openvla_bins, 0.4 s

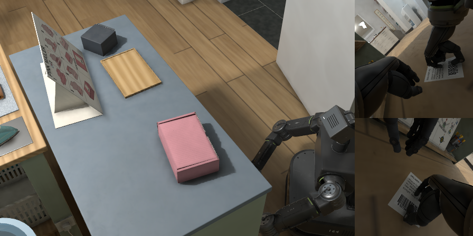R 321 396 2418, 4 67 74, -95 -20 24, 13, tips 15 22 91, 14 59 91, 5 37 63, -8 34 55, -18 33 50. L 253 410 2333, -4 41 91, 29 88 -38, 9, tips 13 -28 105, 18 -50 105, 3 -49 106, -10 -50 102, -23 -52 92. Base. Camera 2089, -5 -66 -75

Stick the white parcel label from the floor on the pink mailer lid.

134 129 127 133 122 133 69 127 124 128 127 132 128 128 128 128 128 128 128 128 128 128 128 128 128 128 128 128 28 128 128 128 128 128 128 128 128 128 128 128 128 128 128 128 128 128 128
